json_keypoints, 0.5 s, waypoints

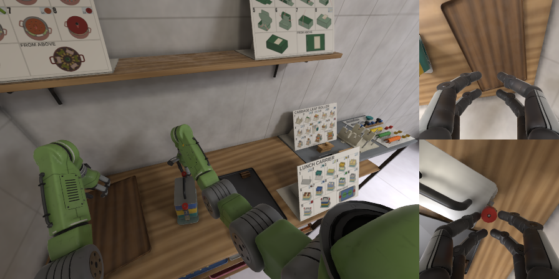R 648 -85 1016, 0 0 -100, 93 36 0, 30, tips 17 -22 146, 18 24 147, -18 9 146, -18 -11 146. L 593 290 1110, 17 3 -99, 16 99 6, 27, tips 18 21 147, 18 -21 147, -18 -22 147, -18 22 147. Base. Camera 116 -27 1682, 72 -25 -65, -32 -95 0
{"right": {"points": [647.9, -85.3, 1136.2, 624.5, -94.0, 1016.2, 670.9, -76.3, 1016.1], "thumb": [17.1, -22.1, 146.3], "index": [18.4, 23.6, 146.5], "middle": [-18.4, 9.2, 145.6], "ring": [-18.4, -10.6, 145.8]}, "left": {"points": [572.3, 286.7, 1228.1, 596.2, 313.3, 1111.2, 588.8, 267.3, 1108.5], "thumb": [18.4, 21.4, 146.7], "index": [18.4, -21.2, 146.6], "middle": [-18.4, -21.5, 146.6], "ring": [-18.4, 21.6, 146.8]}, "base": [0.0, 0.0, 0.000]}

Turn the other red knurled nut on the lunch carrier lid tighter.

{"right": {"points": [649.1, -83.4, 1137.3, 625.5, -94.3, 1017.4, 672.1, -72.5, 1017.2], "thumb": [18.6, -24.0, 146.2], "index": [18.4, 24.5, 146.5], "middle": [-18.4, 23.0, 146.4], "ring": [-18.4, -23.3, 146.4]}, "left": {"points": [572.1, 287.0, 1228.1, 596.1, 313.7, 1111.2, 588.6, 267.3, 1108.6], "thumb": [18.4, 22.0, 146.8], "index": [18.4, -21.3, 146.5], "middle": [-18.4, -21.6, 146.5], "ring": [-18.4, 21.3, 147.0]}, "base": [-0.1, 0.0, 0.000]}
